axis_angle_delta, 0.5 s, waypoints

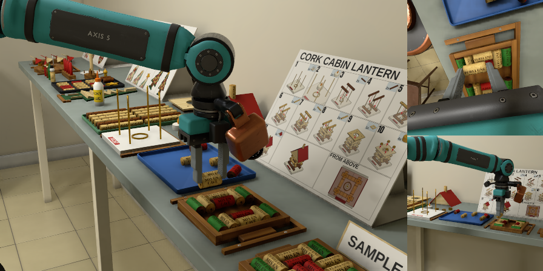R 501 -313 76, 0 1 -100, 100 -6 0, 43. Camera 49 -1037 431, 49 81 -31, 86 -52 0

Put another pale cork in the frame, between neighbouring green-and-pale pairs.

position: -2.6 -5.9 -1.3; rotation: -0.91 0.42 0.04 0.7; gripper: 4.0
